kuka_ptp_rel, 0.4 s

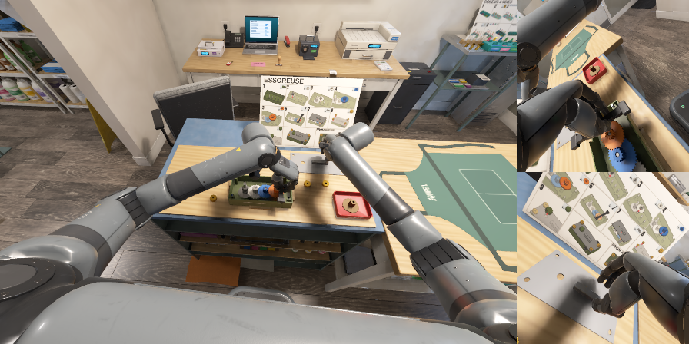R joints 27 34 -31 90 22 -65 35, 662 -215 76, 0 0 -100, 100 3 0, 31, tips 16 23 123, 26 70 125, 6 70 125, -13 40 67. L joints 38 31 -50 109 62 -74 -22, 472 -37 101, 0 9 -100, -4 100 9, 7, tips 17 -35 123, 25 -59 125, 6 -59 124, -14 -43 56. Torso joints 747. Base. Head 6 53. Camera 124 7 643, 60 6 -80, 10 -99 0

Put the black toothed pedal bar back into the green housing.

R: GRIP(31.3)
L: PTP_REL {A1 -0.67, A2 -0.73, A3 -1.28, A4 -1.97, A5 -0.96, A6 1.63, A7 -1.10}
L: GRIP(0.0)
